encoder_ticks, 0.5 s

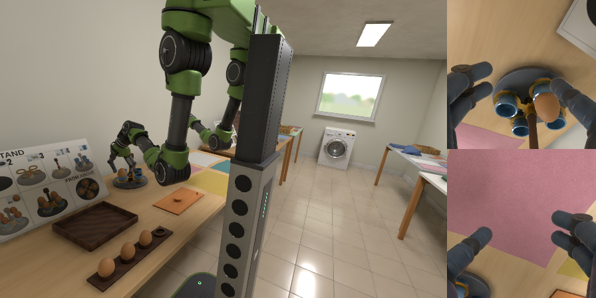R joints 23 11 97 31 -83 130, 554 -357 958, 0 0 -100, -86 -51 0, 61, tips 0 -39 145, 12 39 147, -12 38 146. L joints -18 0 109 -20 -73 -137, 517 100 949, 6 -13 -99, 93 37 0, 59, tips 0 39 145, 12 -38 146, -12 -37 146. Torso joints 728. Base. Camera -336 763 1381, 42 -87 -26, -88 -46 11
2306,2174,3157,2406,1104,3529,61,0,-39,145,12,39,147,-12,38,146,1841,2052,3284,1817,1214,485,59,0,39,145,12,-38,146,-12,-37,146,728,0,0,2048

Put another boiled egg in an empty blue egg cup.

2306,2175,3156,2405,1104,3529,61,0,-40,145,12,39,147,-12,39,146,1844,1913,3424,1728,1146,630,60,0,39,145,12,-38,147,-12,-38,146,728,0,0,2048
